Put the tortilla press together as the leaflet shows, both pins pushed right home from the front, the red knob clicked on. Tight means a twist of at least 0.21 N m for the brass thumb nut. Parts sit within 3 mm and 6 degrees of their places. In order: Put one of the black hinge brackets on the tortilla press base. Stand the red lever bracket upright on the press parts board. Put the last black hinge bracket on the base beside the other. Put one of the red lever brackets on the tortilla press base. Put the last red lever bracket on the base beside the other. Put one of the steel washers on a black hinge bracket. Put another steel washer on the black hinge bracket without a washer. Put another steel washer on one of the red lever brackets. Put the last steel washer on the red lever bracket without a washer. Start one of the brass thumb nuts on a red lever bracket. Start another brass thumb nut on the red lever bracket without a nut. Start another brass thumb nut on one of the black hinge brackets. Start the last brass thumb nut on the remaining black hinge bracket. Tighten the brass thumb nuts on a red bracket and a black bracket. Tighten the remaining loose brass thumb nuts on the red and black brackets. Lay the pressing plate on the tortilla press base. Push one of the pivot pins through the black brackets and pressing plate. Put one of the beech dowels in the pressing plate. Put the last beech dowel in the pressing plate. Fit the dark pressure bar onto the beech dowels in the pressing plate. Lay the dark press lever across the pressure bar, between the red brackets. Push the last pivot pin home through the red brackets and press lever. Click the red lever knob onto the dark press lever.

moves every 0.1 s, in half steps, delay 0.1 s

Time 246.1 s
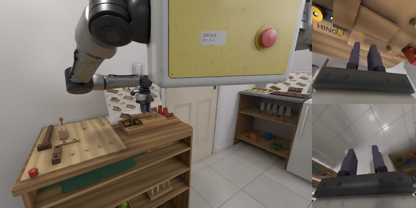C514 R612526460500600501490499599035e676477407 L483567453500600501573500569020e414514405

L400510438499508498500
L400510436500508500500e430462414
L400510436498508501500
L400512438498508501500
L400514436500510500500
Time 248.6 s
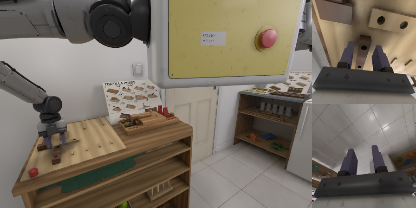C514 R612526460500600501490499599035e676478408 L389584392500600500586500550042e382477336

L500528500
L500524500
L500516500
hold
hold
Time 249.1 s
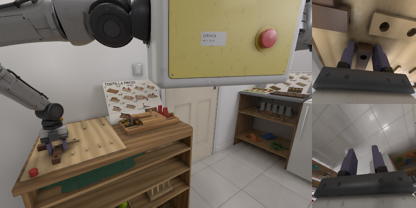C514 R612526460500600501490499599035e676478408 L389590392500600500586500550042e382482339

L499500498499500498460
L500500500499500498460
L500500500500500500460
hold
L500500500500500500461
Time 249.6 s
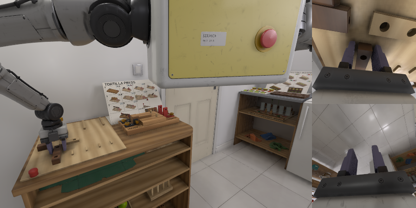C514 R612526460500600501490499599035e676478408 L389590392500600500586500550034e382482339

hold
hold
hold
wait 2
L503480501
L507460506
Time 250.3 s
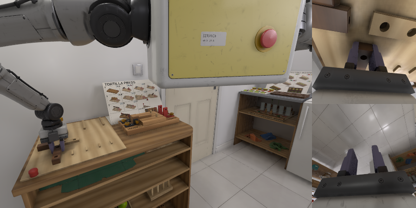C514 R612526460500600501490499599035e676478408 L390590392500600500586500550025e382482339

L523454521
L543458539
L566462558
L579464570
L585468574
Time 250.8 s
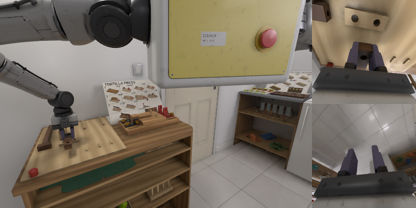C514 R612526460500600501490499599035e676478408 L398579400500600500586500550025e382480339

L585472574e505540562
L586474576e510542574
L586476578e514542580
L588480575
L588482577
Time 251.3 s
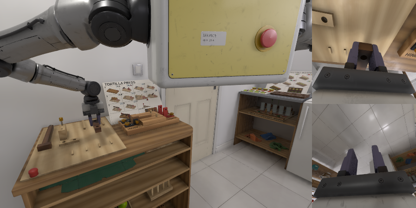C514 R612526460500600501490499599035e676478408 L424571423500600500586500550025e384491356

L588484577
L588486577
L588488577
L588492577
L588494577e560524597
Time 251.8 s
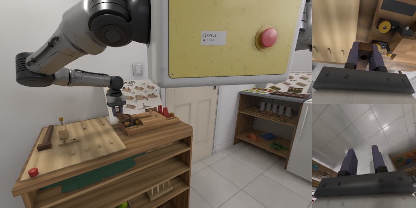C514 R612526460500600501490499599035e676477408 L447567444500600500586500550025e393503381

L588494577
L588496577
L590502576
L588506577
L586508576
